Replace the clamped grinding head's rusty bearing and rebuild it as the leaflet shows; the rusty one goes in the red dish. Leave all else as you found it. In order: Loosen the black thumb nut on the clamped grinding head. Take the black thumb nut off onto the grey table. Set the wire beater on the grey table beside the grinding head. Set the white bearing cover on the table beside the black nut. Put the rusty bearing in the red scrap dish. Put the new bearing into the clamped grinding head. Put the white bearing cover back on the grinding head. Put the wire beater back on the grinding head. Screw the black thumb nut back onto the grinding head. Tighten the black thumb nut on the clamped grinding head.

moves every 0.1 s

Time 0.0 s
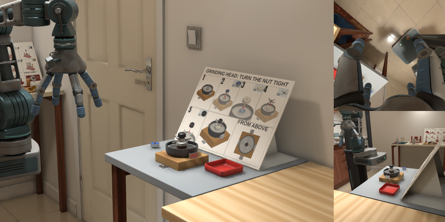C513 R432573589500600500445500583161t500407658i593500658m500593658r407500658e371517623

Rt500501500i499500500m500499500r501500500
R506500503500502500500t500512500i488500500m500488500r512500500
R516499508500504500500
R528498513500507500500t500511500i489500500m500489500r511500500e519499503
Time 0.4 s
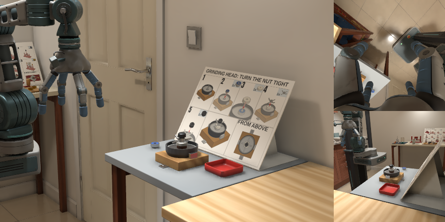C513 R436573591500600500448500586146t500418658i583500658m500583658r417500658e373517623

R537498517500510500500t500510499i490500499m500490499r510500499e527498505
R543497521500511500500t500511500i489500500m500489500r510500500e532497505
R546496522500512500500t500511500i489500500m500489500r511500500e534497504
R547496522500513500500t500512500i489500500m500489500r511500500
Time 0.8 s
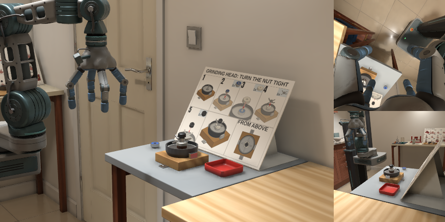C513 R452572599500600500461500592125t500429658i573500658m500573658r427500658e386516625

R547497523500512500500t500511500i489500500m500489500r511500500
R546497522500512499500t500511500i489500500m500489500r511500500
R546498522500512499500t500512500i489500500m500489500r511500500
R547500522500512499500t500512500i489500500m500489500r511500500
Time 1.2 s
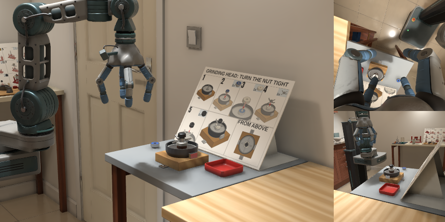C513 R474571610499600500481500598095t500445658i559500658m500559658r441500658e402515626

R547503522500512499500t500512500i488500500m500489500r511500500
R547506522500513499500t500512500i488500500m500488500r512500500
R546509522500513499500t500512500i488500500m500488500r512500500
R542515520500512499500t500513500i487500500m500487500r513500500
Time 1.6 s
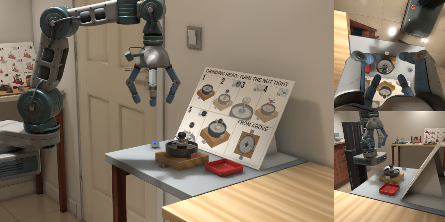C513 R493574620499600500500500600067t500459658i545500658m500546658r454500658e421518630

R535521517500510499500t500512500i487500500m500487500r513500500
R524523511500509499500t500506500i487500500m500487500r513500500
R513521505500507499500t500504500i494500500m500494500r506500500
R504515502i498500499m500497499r503500499
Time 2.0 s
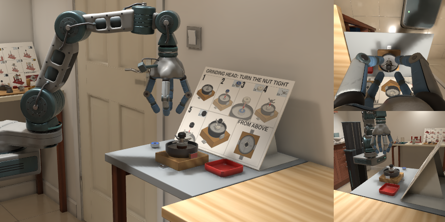C513 R502583624500600500512500599046t500468658i533500658m500533658r466500658e430521632

R501506500500501500500t500507498i491500497m500491497r509500497
R500501500t500501500i497500500m500497500r503500500
Rr502500500
Ri502500501m500502501
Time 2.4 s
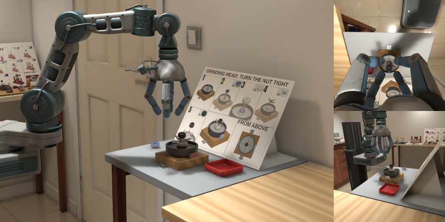C513 R502584624500600500512500599040t500471658i530500657m500530657r470500657e431521632

B502500500
B511500500
B524500500
B533500500
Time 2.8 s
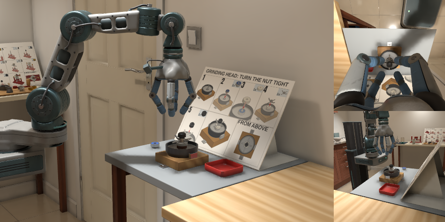C513 R508584628500600500512500599042t500470658i531500658m500531657r470500657e435521635

B532500500
B520500500
hold
hold
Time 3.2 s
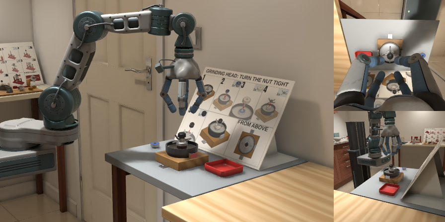C513 R514584632500600500512500599042t500470658i530500657m500531658r470500657e442521640

hold
hold
hold
hold
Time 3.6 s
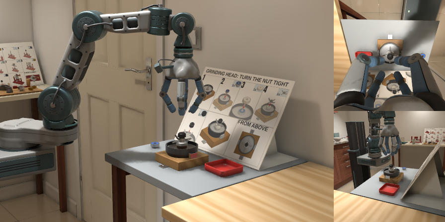C513 R513584631500600500512500599042t500470658i531500657m500531658r470500657e442521640

hold
R500502500
R499512500
R499524501
R499535501500501500500
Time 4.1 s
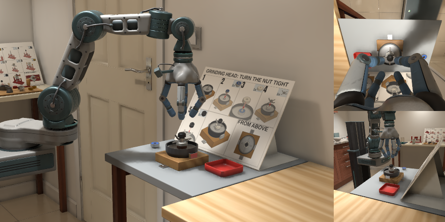C513 R513589632500600500512500599042t500470658i531500657m500531658r470500657e442521640

R498540501
R498535501
R499525500
R500513500
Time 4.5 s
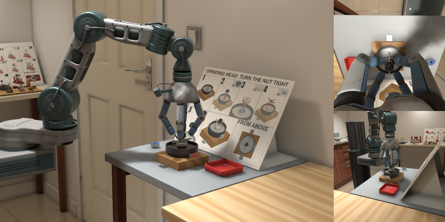C513 R513603632499600500513500599042t500470658i531500657m500531658r470500657e443522639

hold
hold
hold
Rt500506500i495500500m500495500r504500500
hold
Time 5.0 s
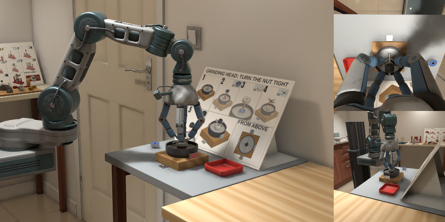C513 R513605632500600500513500599042t500470658i530500657m500531658r470500657e443522639

Rt500506500i495500500m500495500r504500500
Rt500506500i495500500m500495500r504500500
Rt500506500i495500500m500495500r504500500
Rt500506500i495500500m500495500r504500500
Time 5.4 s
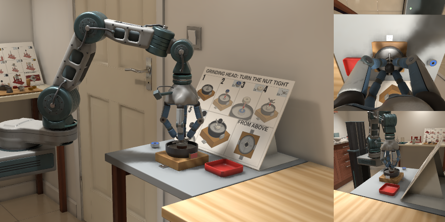C513 R513605632500600500513500599026t500479658i524500658m500524658r475500657e443522639

Rt500506499i495500500m500495500r504500500
Rt500501499i495500500m500500499r504500500
Ri495500500m500500499r505500500
Rt500506497i494500497m500492496r505500497
Rt500514494i483500491m500480491r516500492
Rt500521489i473500483m500470484r526500484
Rt500521489i471500482m500469483r528500483
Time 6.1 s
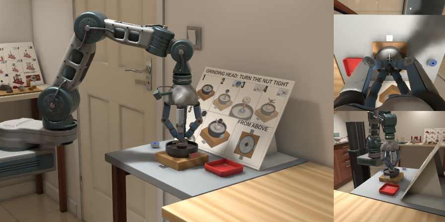C513 R513605632500600500513500599021t500482657i519500657m500522657r479500657e443522639

Ri472500482
Ri473500483m500470482
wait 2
R501500501500481499500
R501500501500462499500
R501499501500453500500
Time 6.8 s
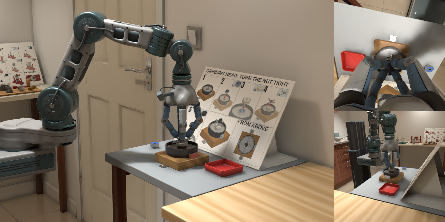C513 R513605632500600500488500599019t500483657i518500657m500521657r480500657e443522638

R501499501500452500500
R500498501500451500500
R500498501500451500500
R500498501500452500500
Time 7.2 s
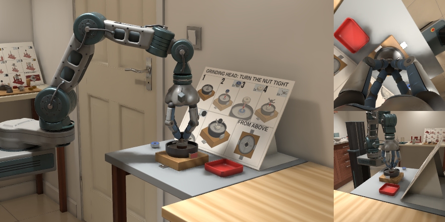C513 R513605632500600500427500568019t500483657i518500657m500521657r480500657e443523636

R500498501500455500500
R499498501500471500500
hold
hold
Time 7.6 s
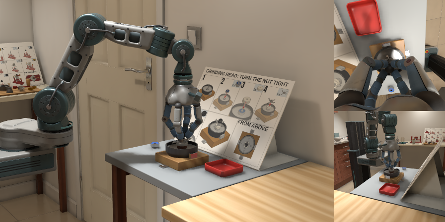C513 R513605632500600500405500531019t500483657i518500657m500521657r480500657e443523635

R499498501
hold
R499497501t500510495i486500492m500484492r515500492
Rt500499500i499500500m500499500r499500500
R499496501t500498500i502500500m500502500r498500500
R499495501t500496500i504500500m500504500r496500500
R499496501500513500500t500493499i506500499m500506499r494500500
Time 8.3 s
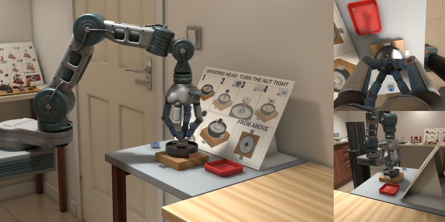C513 R513603632500600500405500531025t500479658i522500658m500523658r477500657e443523635

R499498500500534500500t500493499i506500499
R499500500500550500500t500495500i504500500m500502500r498500500
R500500500500555500500
R500500500500556500500m500499500r501500500
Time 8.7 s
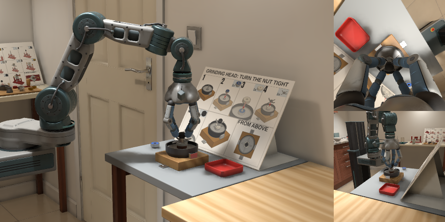C513 R513603632500600500441500580036t500473657i527500657m500528657r473500657e443522638

R500500500500556500500t500501500m500499500
R500500500500556500500
R500500500500556500500
R500500500500556500500
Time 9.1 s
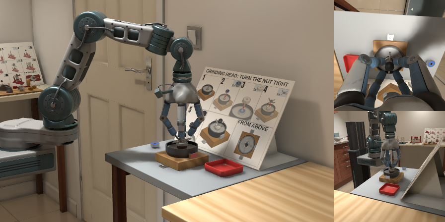C513 R513603632500600500518500598034t500474657i527500657m500527657r474500657e443522640

R500500500500555500500e501500504
R500500500500555500500
R500499500500556500500
R500499500500556500500
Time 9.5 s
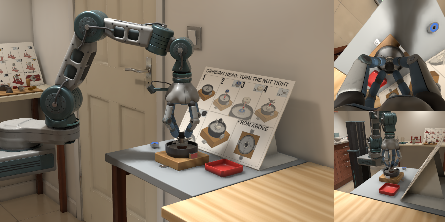C513 R513603632501600500583500555034t500474657i527500657m500527657r474500657e443521643

R500500500500556500500
R500500500501556500500
R500500501501555500500
R500500500500555500500
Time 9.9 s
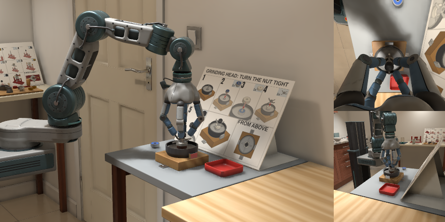C513 R513603632500600500597500477034t500474657i527500657m500527657r474500657e444521646

R500500500500556500500
R500500500500556500500
R499500500500556500500
R499501500500556500500
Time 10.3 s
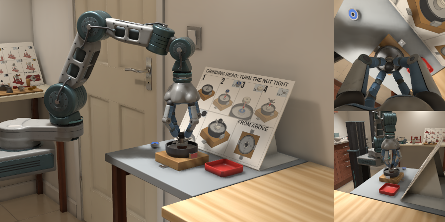C513 R513603632500600500559500419034t500474657i527500657m500527657r474500657e445522649

R500501500500556500500
R500501500500556500500
R500501500500555500500
R500501500500555500500
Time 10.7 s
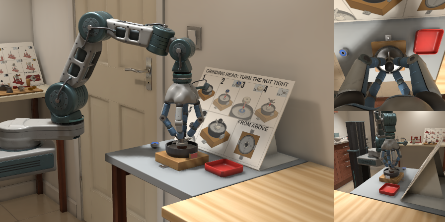C513 R513604632500600500482500402034t500474657i527500657m500527657r474500657e445522652

R500501500500556500500
R500501500500556500500
R500501500500556500500
R500501500500556500500
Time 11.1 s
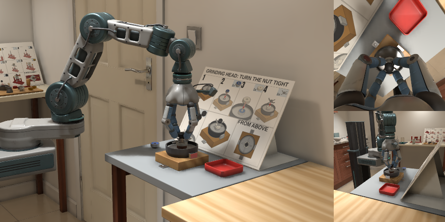C513 R513604632500600500411500454034t500474657i527500657m500527657r474500657e446523654

R500500500500555500500
R500499501499543500500
R500500500499522500500
hold
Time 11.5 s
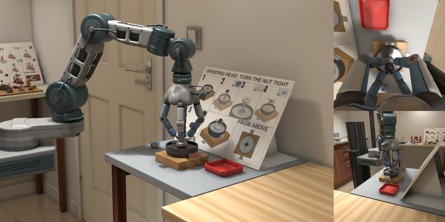C513 R513604632500600500401500512034t500474657i527500657m500527657r474500657e447524656

hold
R500500500500500500500
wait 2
Rt500504500i495500500m500496500r504500500
hold
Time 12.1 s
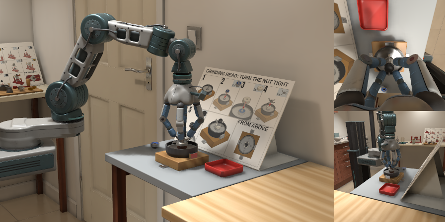C513 R513604632500600500401500512033t500474657i526500657m500526657r474500657e447524656

Rt500504500i495500500m500495500r504500500
Rt500504500i495500500m500495500r504500500
Rt500504500i495500500m500495500r504500500
Rt500502500i495500500m500495500r504500500
Rt500502499i496500498m500496498r504500498
Rt500508496i488500494m500487494r512500494
Rt500514493i480500488m500480488r520500489
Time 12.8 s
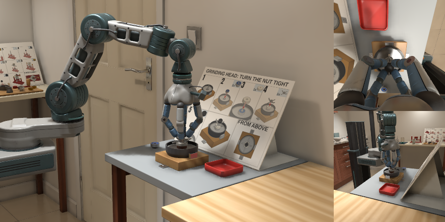C513 R513604632500600500401500512022t500480657i520500658m500520658r479500657e447524656

Rt500514492i478500487m500478487r522500488
R500499500500496500500i479500488m500479488
R500499500500477500500t500513493
R500499500500457500500
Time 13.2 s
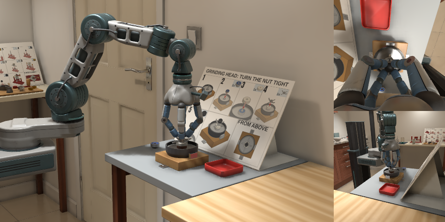C513 R513604632500600500400500499020t500481656i519500657m500519657r480500657e447524656

R500498500500447500500e497496492
R500498500500444500500
R500498500500444500500
R500497500500444500500
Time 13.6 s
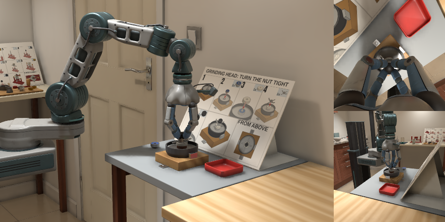C513 R513604632500600500423500436020t500481656i519500657m500519657r480500657e446523653

R499497500501444500500
R499497500501444500500
R499497500500444500500
R499497500500444500500
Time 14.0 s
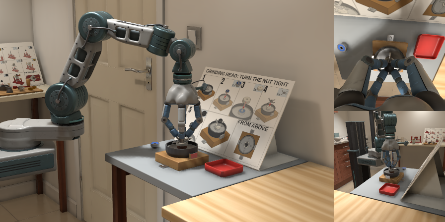C513 R513604632500600500494500400020t500480656i519500657m500519657r480500657e445522651

R499497500500444500500
R499497500500444500500
R499497500500445500500
R499497500500445500500
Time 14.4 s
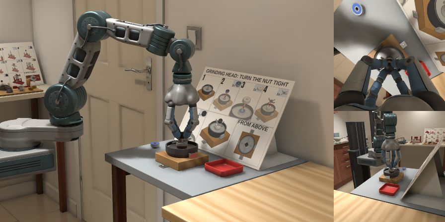C513 R513604632500600500575500434020t500481656i519500657m500519657r480500657e444522648

R499497500500444500500
R500497500500444500500
R500497499500444501500
R500497499500444501500
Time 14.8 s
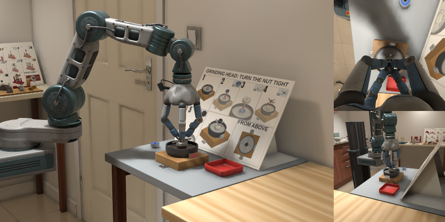C513 R513604632500600500600500509020t500480656i519500657m500519657r480500657e444521645

R500497499500444500500
R500497499500444499500
R500497500500444500500
R500497500500445500500
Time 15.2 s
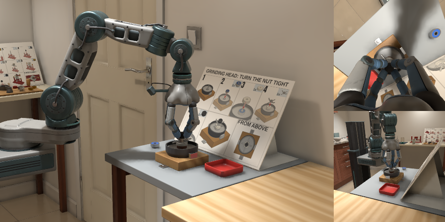C513 R513604632500600500562500579020t500481656i519500657m500519657r480500657e444522642

R500497499500445500500
R500497499500444500500
R500497500500444500500
R500497500500444499500
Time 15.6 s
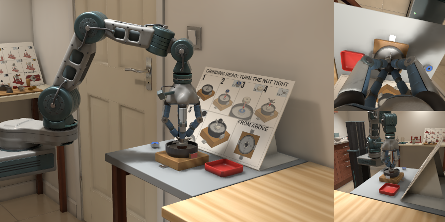C513 R513604632499600500486500599020t500481656i519500657m500519657r480500657e443522639

R500497500500444499500
R500497500500444500500
R500497500500444500500
R500497500500448500500
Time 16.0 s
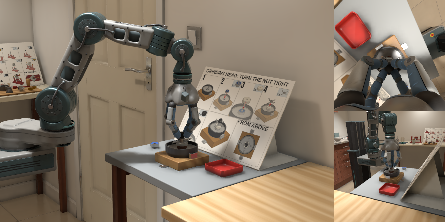C513 R513604632500600500419500558020t500481656i519500657m500519657r480500657e443523637

R500497500500467499500
R500497500500487499500
hold
Rt500512494i479499488r521499488
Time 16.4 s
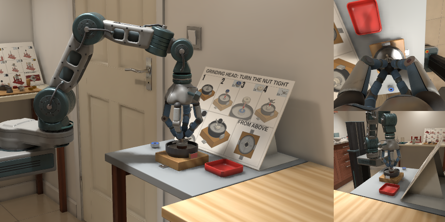C513 R513604632500600500405500531020t500481656i519500657m500519657r480500657e442523636

hold
Rt500506498i489500495m500489495r511500495
R500496500t500501500i501500500m500501500r500500501
R500495500t500498500i502500500m500502500r498500500
R500495500t500496500i504500500m500504500r496500500
R499497501500512501500t500496499r497500499e500501498
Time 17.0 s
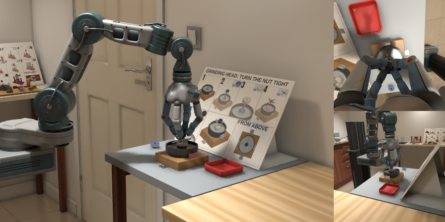C513 R513603632501600500405501532024t500479657i521500657m500522658r478500658e442522636

R500499501500534501500t500497500i504500500m500503500
R500500500500550500500t500498500i503500500m500503500r498500500
R500501500500555500500t500498501i503500500r498500500
R500500500500555500500
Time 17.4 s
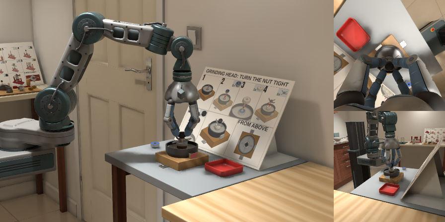C513 R513602632500600500433500574031t500475657i525500657m500525657r475500657e442522637

R500500500500556500500
R500500500500556500500
R500500500500556500500
R500500500500556500500
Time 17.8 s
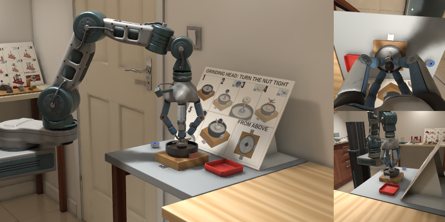C513 R513602632500600500518500598033t500474657i526500657m500526657r474500657e443522640

R499500500500556500500
R499500500500555500500
R500500500500555500500
R500500500500556500500
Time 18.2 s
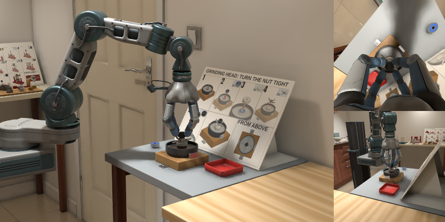C513 R513602632501600500577500563033t500474657i526500657m500526657r474500657e443521643

R500500501501556500500
R500500500501556500500
R500500500500556500500
R500501500500556500500
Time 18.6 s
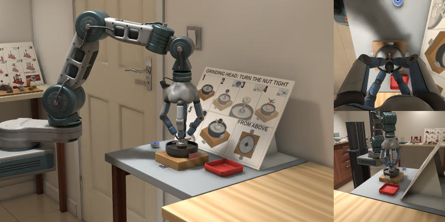C513 R513602632500600500599500487033t500474657i526500657m500526657r474500657e444521647

R500501500500555500500
R500501499500555500500
R500501500500556500500
R500501501500556500500
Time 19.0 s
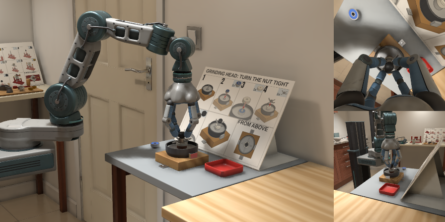C513 R513603632500600500551500414033t500474657i526500657m500526657r474500657e445522650

R500501500500556500500
R500501500500556500500
R500501500500556500500
R500501500500555500500
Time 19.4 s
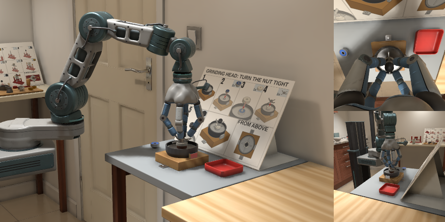C513 R513604632500600500472500404033t500474657i526500657m500526657r474500657e446523652

R500501500500555500500
R500500500500556500500e500500503
R500500500499556500500
R500500500499556500500
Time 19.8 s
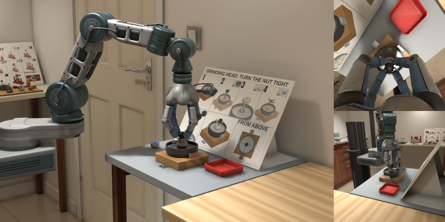C513 R513604632500600500411500454033t500474657i526500657m500526657r474500657e446523654

R500500501500556500500
R500500501500543499500
R500500499500522500500
R500500500
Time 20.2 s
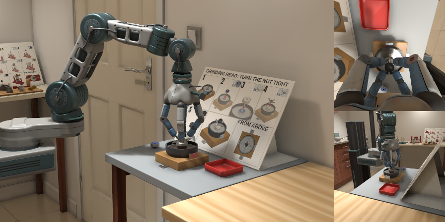C513 R513604632500600500401500512033t500474657i526500657m500526657r474500657e447524656

hold
hold
Rt500504500i495500500m500495500r504500500
hold
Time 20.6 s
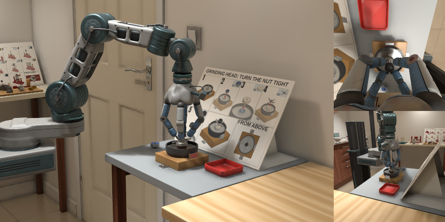C513 R513604632500600500401500512030t500476657i524500657m500524657r475500657e447524656

Rt500505500
Rt500505500i495500500m500495500r504500500
Rt500505500i495500500m500495500r504500500
Rt500499500i499500500m500500499r504500500
Rt500504498i494500497m500494497r504500498
Rt500510495i486500493m500485493r513500494
Rt500515492i478500487m500478488r520500488
